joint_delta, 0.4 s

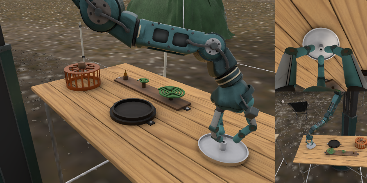R joints -5 29 49 -20 -42 -149, 594 23 50, 0 -1 -100, -97 26 0, 29, tips 0 -29 150, 17 10 149, -17 10 149. Torso joints 811. Base. Camera 453 -519 411, -16 90 -41, 98 17 0

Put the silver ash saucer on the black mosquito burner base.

R504501497514506487515t500498502i509505504m491505504 B500500500
